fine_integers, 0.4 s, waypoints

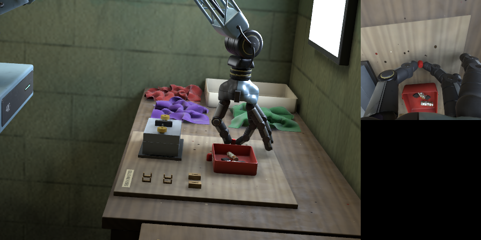R 720 394 843, 1 1 -100, 98 -21 0, 10, tips 0 -19 176, 30 101 173, 0 14 178, -30 100 174. Camera 444 -1261 1326, 7 96 -26, 100 -5 7
72009,39442,84285,-24441,-19708,-148,985,0,-1902,17608,3034,10131,17266,0,1413,17841,-3035,9985,17446

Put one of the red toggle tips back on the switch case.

70566,39197,89926,-24538,-19551,-86,0,0,-1343,17383,3034,9422,17631,0,425,17457,-3034,9556,17638
